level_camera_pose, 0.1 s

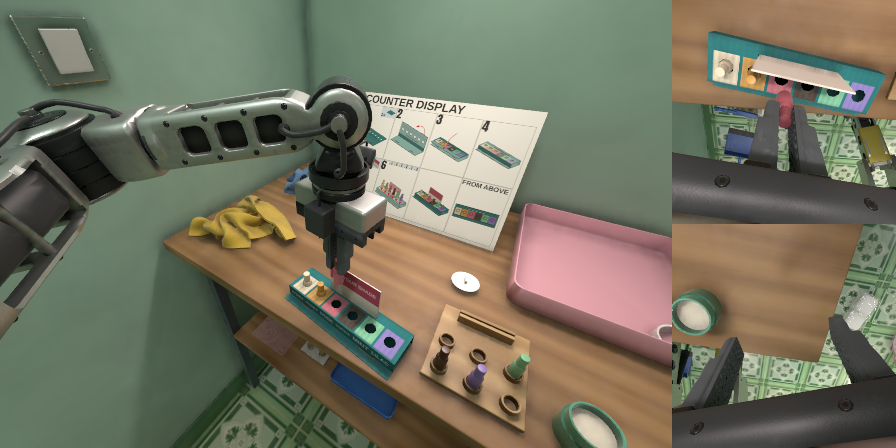R 406 274 76, -1 100 0, 98 1 -18, 76. L 3 276 286, 0 100 0, 75 0 -66, 10. Base. Camera 399, 0 59 81, 100 0 0
R602568269499600500598501482076 L501569321500600500575500434010 B500500500

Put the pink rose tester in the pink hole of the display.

R602569269499600500598501482076 L500577322500600500575500434000
